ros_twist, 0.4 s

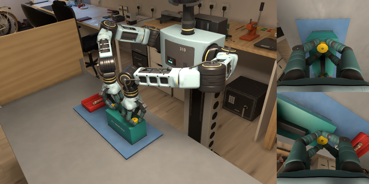R 489 -77 121, 0 0 -100, 46 -89 0, 0, tips 19 -9 130, 19 5 129, -19 8 130, -19 -7 128. L 486 80 121, 0 0 -100, 100 -1 0, 13, tips 19 14 131, 19 -15 132, -19 -9 130, -19 13 131. Base. Camera 916 725 753, -49 -68 -53, -78 62 -8

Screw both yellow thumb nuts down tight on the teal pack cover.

right_twist: {linear: {x: -0.013, y: -0.007, z: 0.086}, angular: {x: 0.00, y: 0.00, z: 0.00}}
right_gripper: {position: 0.040}
right_thumb: {thumb_x: -0.002, thumb_y: -0.039, thumb_z: 0.003}
right_index: {index_x: 0.000, index_y: 0.066, index_z: 0.006}
right_middle: {middle_x: 0.000, middle_y: 0.046, middle_z: 0.003}
right_ring: {ring_x: 0.000, ring_y: -0.061, ring_z: 0.006}
left_twist: {linear: {x: -0.014, y: 0.006, z: 0.089}, angular: {x: 0.00, y: 0.00, z: 0.00}}
left_gripper: {position: 0.034}
left_thumb: {thumb_x: 0.000, thumb_y: 0.007, thumb_z: 0.001}
left_index: {index_x: 0.000, index_y: -0.007, index_z: 0.000}
left_middle: {middle_x: 0.000, middle_y: -0.007, middle_z: 0.000}
left_ring: {ring_x: 0.000, ring_y: 0.007, ring_z: 0.001}
cmd_vel: {linear: {x: 0.000, y: 0.000}, angular: {z: 0.000}}
